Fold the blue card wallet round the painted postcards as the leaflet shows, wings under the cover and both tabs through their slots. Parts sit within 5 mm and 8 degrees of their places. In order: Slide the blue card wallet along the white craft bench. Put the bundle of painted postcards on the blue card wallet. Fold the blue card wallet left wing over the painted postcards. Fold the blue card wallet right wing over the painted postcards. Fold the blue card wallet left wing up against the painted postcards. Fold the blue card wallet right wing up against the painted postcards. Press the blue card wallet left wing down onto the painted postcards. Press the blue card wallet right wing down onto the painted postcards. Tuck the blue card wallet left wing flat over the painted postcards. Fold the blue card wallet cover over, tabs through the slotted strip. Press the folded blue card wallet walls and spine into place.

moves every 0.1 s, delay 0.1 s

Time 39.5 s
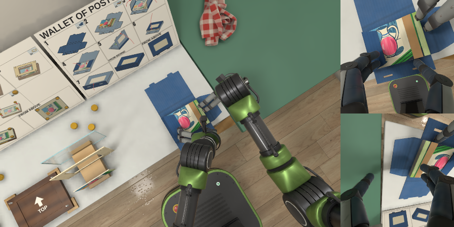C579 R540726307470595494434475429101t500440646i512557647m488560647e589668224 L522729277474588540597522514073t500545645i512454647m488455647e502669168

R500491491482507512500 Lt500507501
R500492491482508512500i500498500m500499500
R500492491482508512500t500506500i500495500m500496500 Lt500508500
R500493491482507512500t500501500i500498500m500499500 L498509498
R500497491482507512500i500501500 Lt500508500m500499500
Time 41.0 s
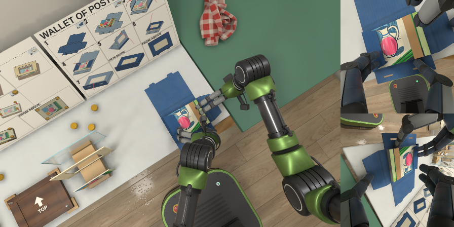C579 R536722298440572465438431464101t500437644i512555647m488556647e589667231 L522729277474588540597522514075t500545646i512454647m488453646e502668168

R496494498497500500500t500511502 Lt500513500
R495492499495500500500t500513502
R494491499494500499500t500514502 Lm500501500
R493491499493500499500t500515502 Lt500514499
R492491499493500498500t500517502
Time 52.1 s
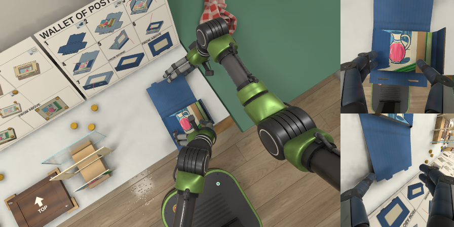C579 R508722326439570464441429461095t500443645i512555647m488556647e570650265 L518728278474589538589506545085t500552646i512450647m488449647e501669165

hold
R500500499t500501500
hold
R497500497 Lm500500501
R495499496
R494499495
R495499496
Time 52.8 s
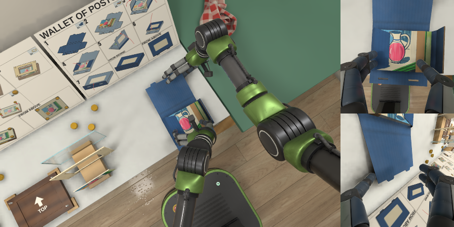C579 R507722326439571464441429461094t500443645i512555647m488556647e569650264 L518728278474589538589506545085t500552646i512450647m488449647e501669165

R496499497
R500499498 L499500499
R507498501 L499496498
R516497498 L498490497
R527495487498500499500 L494484495m500500499
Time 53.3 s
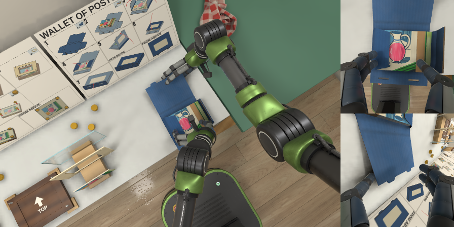C579 R507722326439571464441429461094t500444645i512555647m488556647e569650264 L518727278475589538589506545085t500552646i512450647m488449647e501669164

R534496473495500497500 L488479492
R535496462494500496500 L477478488500500500500
R532498457494500496500 L467480484
R526500458494500496500 L460484483
R521501462494499496500 L458489483
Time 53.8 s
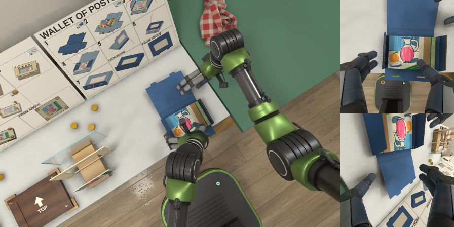C579 R521721313442571460438430466094t500444645i512555647m488556647e577659252 L510719274475589538589505545085t500552646i512450647m488449646e500669159

R516501468493499496500 L461494486
R512501475494499497500 L469498489
R507501485496500498500 L482499494
R503500493
R501499497499500500500
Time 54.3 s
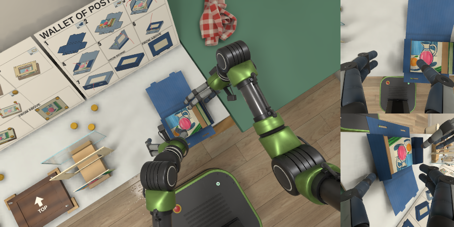C579 R526722301445570454435430471094t500444645i512555647m488556647e582663243 L496717269475589538589505545085t500552646i512450647m488449646e500669154

hold
hold
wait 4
L494503497
L489506495
L487507493
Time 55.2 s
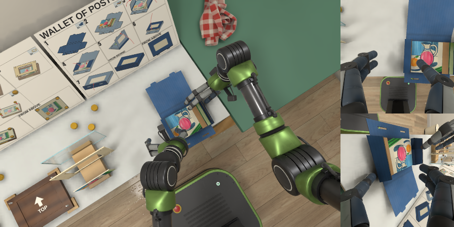C579 R527721301445570454435430471094t500444645i512555647m488556647e582663243 L495717269475589538589506545085t500552646i512450647m488449646e500669154

R500499498 L489506493
L491505494
L493506495
L496507497
L497507497
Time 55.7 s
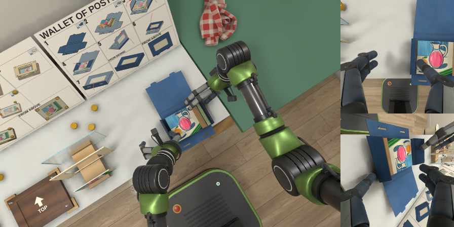C579 R526721301445570454435430471094t500444645i512555647m488556647e582663243 L490721267475589538589506545085t500552646i512450647m488449646e501669152

L498506498
L499505499
hold
L501500499
L502495500
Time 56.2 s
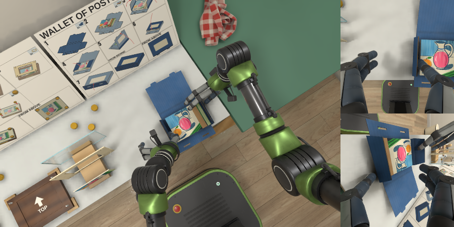C579 R526721301445570454435430471094t500444645i512555647m488556647e582663243 L490723266475589538589506545085t500552646i512450647m488449646e501669152

L504490501
L507485502
L510483503
L516487506499504501500
L523493509499508502500
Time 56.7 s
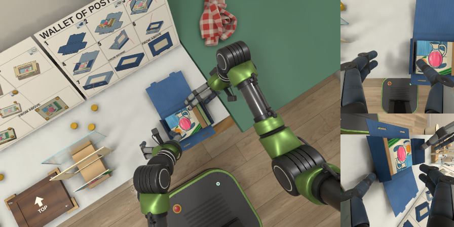C579 R526721301445570454435430471094t500444645i512555647m488556647e582663243 L492719267475589538589506545085t500552646i512450647m488449646e501669152

L530501510498511502500
L535508508498512502500
L535513505498513502500
L532515502498513502500
L525515499498513502500
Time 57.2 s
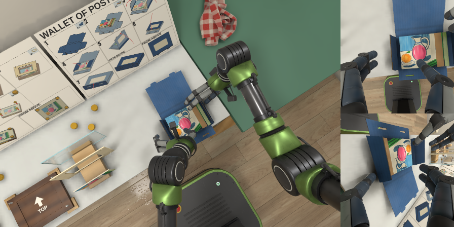C579 R526721301445570454435430471094t500444645i512555647m488556647e582663243 L506720271478589539595510529085t500552646i512450647m488449646e500669158

L519512498498512501500
L511508498499508501500
hold
L502501499
hold
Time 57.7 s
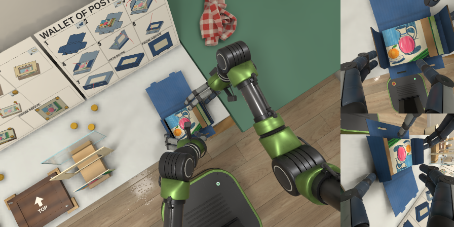C579 R526721301445570454435430471094t500444645i512555647m488556647e582663243 L512725271481590540598513517085t500552646i512449647m488449646e500669159

hold
hold
L484485499
L468473498
L455472498
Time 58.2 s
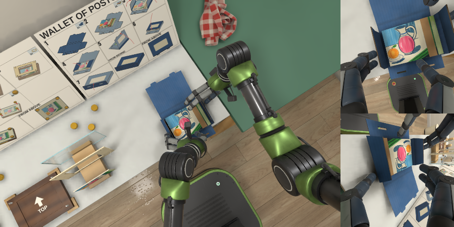C579 R527721301445570454435430471094t500444645i512555647m488556647e582663243 L511724271481590540598513517085t500552646i512449647m488449646e500669159

L453481497
L458493496
L467499496
L480504496
L491506497
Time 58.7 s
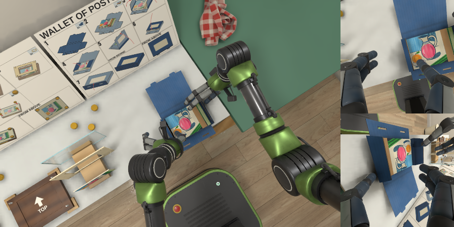C579 R526721301445570454435430471094t500444645i512555647m488556647e582663243 L493716270482590540598512517085t500552646i512449647m488449646e500669159

L497506498
L500506499
L500506499
L500506499
L500505499
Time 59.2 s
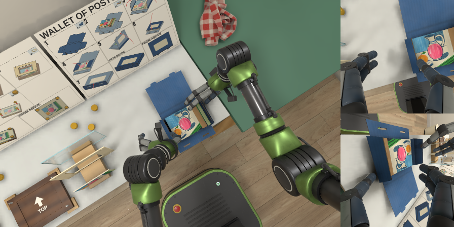C579 R527721301445570454435430471094t500444645i512555647m488556647e582663243 L490719270482590540598512517085t500552646i512449647m488449646e500669159

L500502499
hold
hold
hold
L500493499
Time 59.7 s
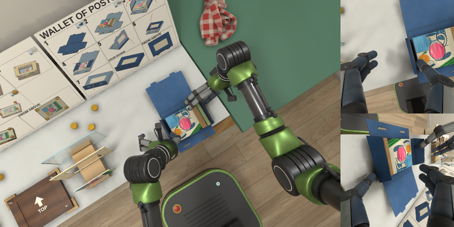C579 R526721301445570454435430471094t500444645i512555647m488556647e582663243 L490720270481590540598513517085t500552646i512449647m488449646e500669159

L499488499
L495488497
L492493494
L493499494
L495503496
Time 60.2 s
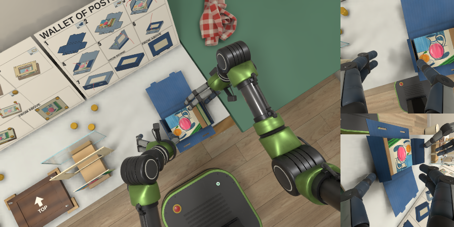C579 R526721301445570454435430471094t500444645i512555647m488556647e582663243 L489717269481590540598513517085t500552646i512449647m488449646e500669159

L498505499
L500506500
L501507500
L501507499
L500506499
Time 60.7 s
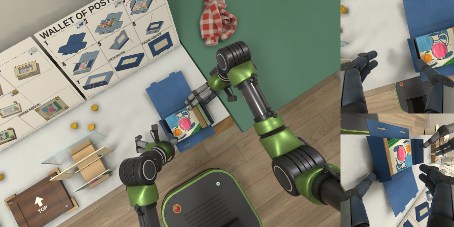C579 R527721301445570454435430471094t500444645i512555647m488556647e582663243 L488719268482590540598512517085t500552646i512449647m488449646e500669158

hold
L500502499
hold
hold
L501503499
L501506500t500500499
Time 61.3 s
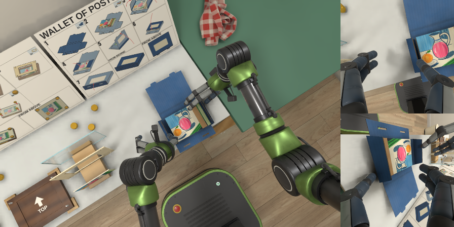C579 R526721301445570454435430471094t500444645i512555647m488556647e582663243 L488720268482590540598512517085t500552646i512449647m488449646e500669158

L502508500
L502507501
L502505500t500501500
hold
L502497500t500501501
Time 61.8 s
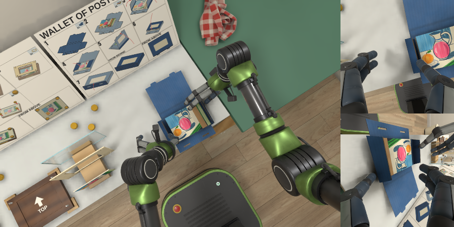C579 R526721301445570454435430471094t500444645i512555647m488556647e582663243 L489722269482590540598512517085t500551645i512449647m488449646e500669159

L503490501
L506485502
L510484504
L520489506
L531497508
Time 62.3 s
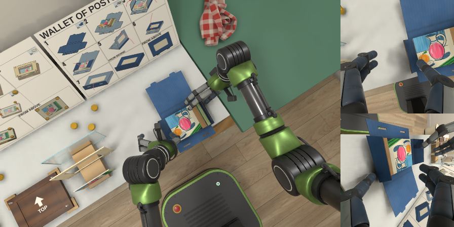C579 R526721301445570454435430471094t500444645i512555647m488556647e582663243 L490718270481590540598513517086t500552646i512449647m488449646e500669159

L539508504
L540517499
L536521494
L528519492
L517512493
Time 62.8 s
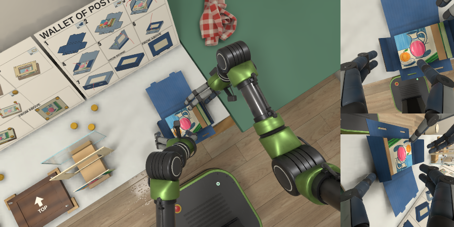C579 R527721301445570454435430471094t500444645i512555647m488556647e582663243 L505722271481590540598513517086t500552646i512449647m488449646e500669159

hold
hold
hold
Lm500500501
Li500502500
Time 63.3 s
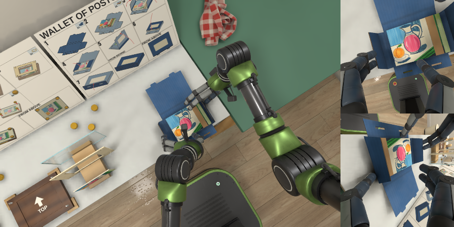C579 R526721301445570454435430471094t500444645i512555647m488556647e582663243 L510725270481590540598513517087t500552646i512448647m488449646e500669158

hold
Lm500501500
L499496499i500502500
L498493498
L493494495i500502500
L488499493i500501500
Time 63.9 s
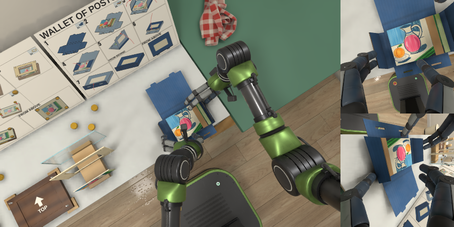C579 R526721301445570454435430471094t500444645i512555647m488556647e582663243 L509724269481590540598513517086t500552646i512449647m488449647e500669158

L488507493i500499500
L492513495i500499500
L497512497
hold
hold
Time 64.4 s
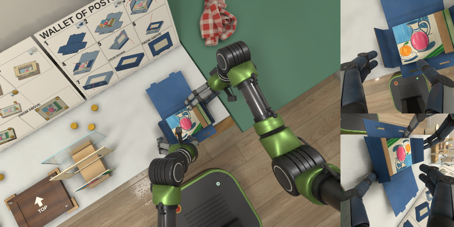C579 R526721301445570454435430471094t500444645i512555647m488556647e582663243 L506727267481590540598513517086t500552646i512450647m488449647e500669156

hold
R500499498498502499500 L502503496500499500500
R499499497497503498500 L503507494500498500500
L503512494
L502512497
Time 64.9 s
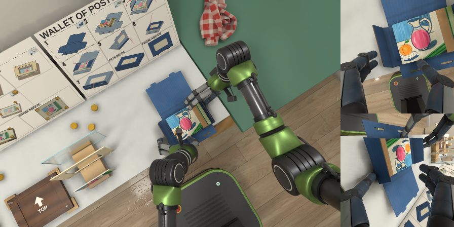C579 R526721301445570454434430474094t500444645i512555647m488556647e582663244 L506729267481590540598513518086t500552646i512449647m488449647e500669155

R497499496499500499500 L501509498
R494499493498500499500
R491499492
R491499493 Lt500501500
R492499494
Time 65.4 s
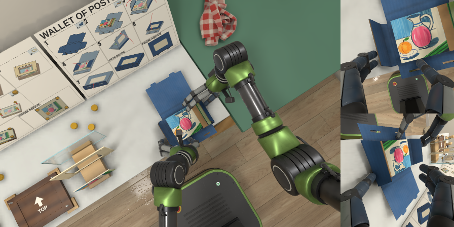C579 R525721299446570452432431476095t500443645i512555647m488556647e581663244 L507731266482590541598511519084t500551645i512449647m488449647e500669155

R494499495
R496499497
R498498498 Lt500502501
R501494500
R502489500t500501501
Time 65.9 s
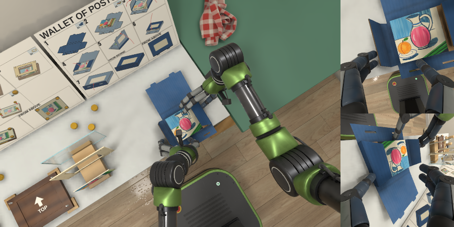C579 R522721297446570452432431476095t500443645i512555647m488556647e580663243 L507731266482590541598511519084t500551645i512449647m488449647e500669154

R499486499 Lt500503500
R494487496
R491493494
R490501494t500501500 Lt500503500
R492508495
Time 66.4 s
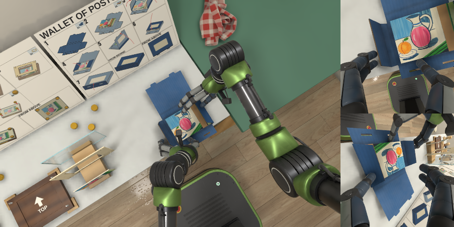C579 R521716296446569452432431476095t500443646i512555647m488556647e580663243 L506731266482590541598511519084t500551645i512449647m488449647e500669154

R495512496
R498509497
R499505498
hold
Rt500497499 Lt500503500
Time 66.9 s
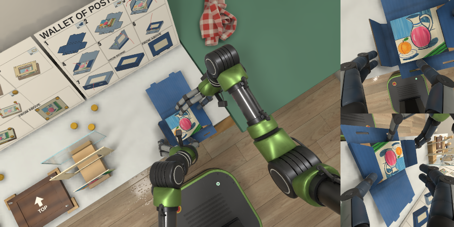C579 R519719295446570452432431476092t500446646i512555647m488556647e579663243 L506731266482590541598511519085t500551645i512449647m488449647e500669154

Rt500496499
Rt500495499
R499502499
R497502498t500494500 Lt500504501
R497502497t500494500
Rt500493500
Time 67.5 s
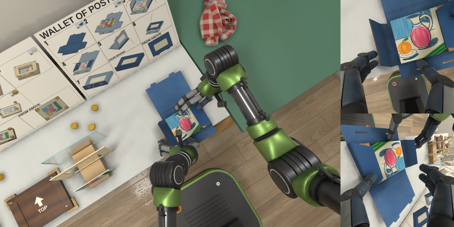C579 R518719295447570452432431476092t500446645i512555647m488556647e579663243 L506731266482590541598511519085t500551646i512449647m488449647e500669155

R500502499 L500505499t500504500
R505502502t500493499
R506502503
hold
R503502501t500491499 Lt500504499
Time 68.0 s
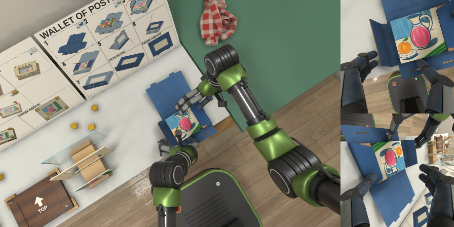C579 R519719295446570452432431476092t500446646i512555647m488556647e579663243 L506731266482590541598511519085t500552646i512449647m488449647e500669155

hold
Rt500490498
hold
Rt500490498
Rt500490498
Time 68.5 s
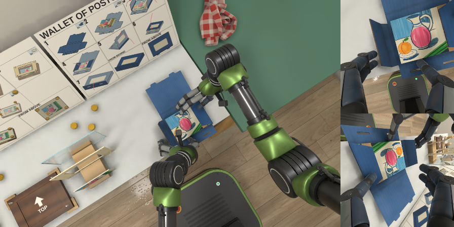C579 R519719296446570452432431476093t500445646i512555647m488556647e579663243 L506731266482590541598511519085t500552645i512449647m488449647e500669155

hold
Rt500490498
hold
L501499499
L501490499t500503501
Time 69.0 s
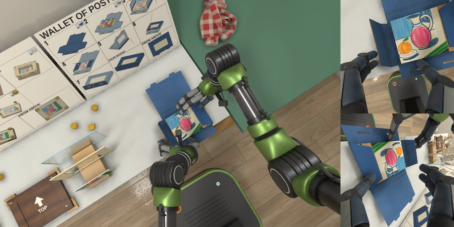C579 R519719296447570452432431476094t500444645i512555647m488556647e579663243 L506731266482590541598511519085t500552645i512449647m488449647e500669155

Rt500490499 L502486502500497500500
L504487507502493496500t500499500
L506495510504489493500t500497500
R501503499 L508501512505487491500
L510504513505486491500
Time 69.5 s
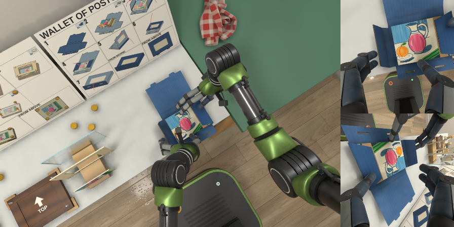C579 R519719296447570452432431476095t500443646i512555647m488556647e579663243 L508727268483590541596506527086t500553646i512449647m488449647e500669155

L511504514505486491500
L513503513504489493500
L515502511
Rt500491498 L515500508
L513500506
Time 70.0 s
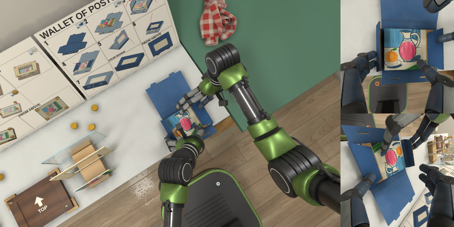C579 R519718296447570452432431476095t500443646i512555647m488556647e579663243 L513728274485589543590495543087t500552646i512449647m488447646e500669157

L509500504m500504500
Lm500505500
L501497500500500501500
L498491499499500502500m500506501
L501486500498500504500
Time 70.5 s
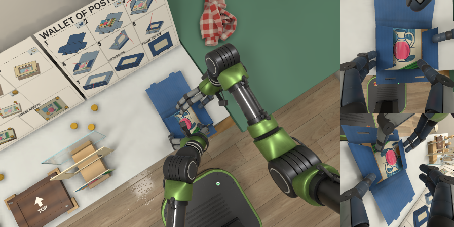C579 R519719296447570452432431476095t500443645i512555647m488556647e579663243 L516728275485589543590495543087t500552646i512449647m488447646e500669159

L508484504497500506500m500506501
L513491507497500506500m500504500
L515501509497500506500
L513511507498500504500m500501500
Rt500492499 L510516504
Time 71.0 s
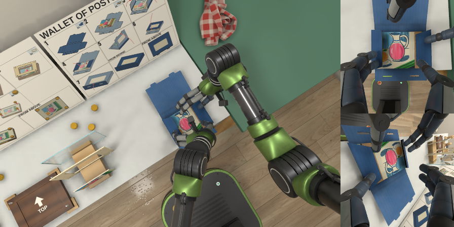C579 R520719296447570452432431476095t500443645i512555647m488556647e579663243 L519725278477589539590504543085t500552646i512449647m488452647e500669163

L506514502
L502508500500500500500m500499500
L500505499
hold
hold
R499496498t500493499
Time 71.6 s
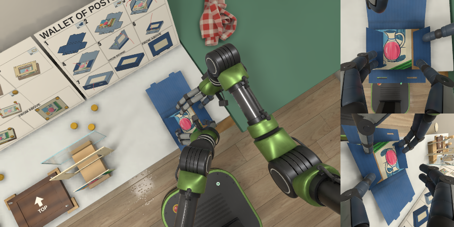C579 R520718296447570453432431476096t500442646i512555647m488556647e579663243 L521728279476589539590505542084t500551646i512449647m488450646e501669165

R498489500
R493483510502500502500t500495499 L498504498
R487479523504500503500t500502500 L496504497t500501500m500501501
R479481537506500504500t500506501 L495504496
R474486547506500504500t500506501 L495504496
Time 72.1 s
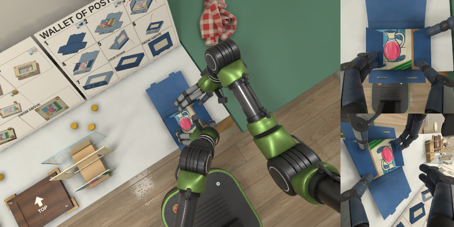C579 R517714299445570454433431474101t500437645i512555647m488556647e578662245 L521728279476589539590505543085t500552646i512449647m488450646e501669165

R470491553506500504500 Lm500499500
R469495554507500504500t500502500 Lm500497500
R471500549507501504500 Lt500499500m500496500
R476505542507501504500t500501500
R482510531507501504500 Lt500498500m500495500
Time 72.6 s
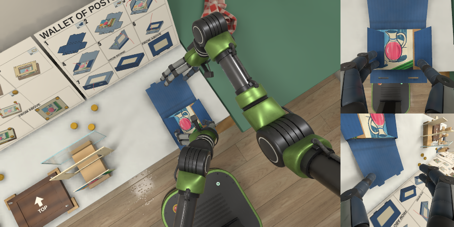C579 R505710321441570460437429468095t500443646i512555647m488556647e569651263 L520728278476589539590506543086t500554645i512449647m488452646e501669165

R488513521507501503500
R494511510505501502500 Lt500497500m500495500
hold
R499501500 Lm500496501
R500500499501500500500
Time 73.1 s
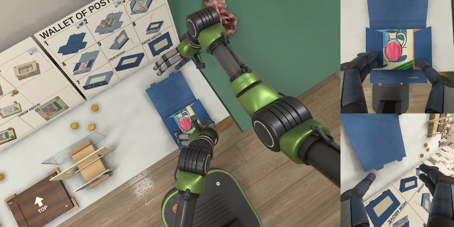C579 R500715331438570465440429463095t500443646i512555647m488556647e565645269 L520728278476589539590505543087t500553645i512449647m488449646e501669164

Lt500497501
hold
Lm500499501
Lm500500501
R501507500 Lm500501500
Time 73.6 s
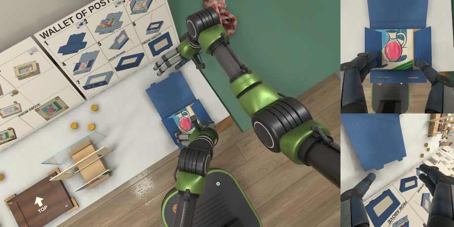C579 R500715331438571466440429463095t500443646i512555647m488556647e565645269 L520728278477589539590505543087t500552645i512449647m488447647e501669164

R504518502
R507522498499500499500
R510518491 Lm500502500
R512510481499500499500 Lt500497500
R513504475498500499500 Lm500503500
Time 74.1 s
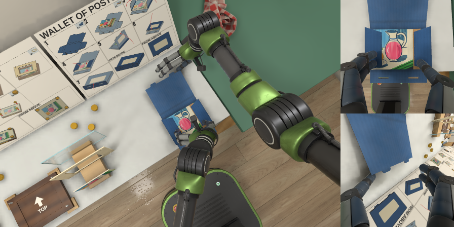C579 R502721330438571465440429463095t500443646i512555647m488556647e565644270 L520728278477589539590505543087t500552646i512449647m488447647e501669164

R512500472497500498500
R511497472496500498500 Lm500503500
R511493472496500498500 Lm500504500
R512487473495500498500 Lm500504501
R512483473495500497500
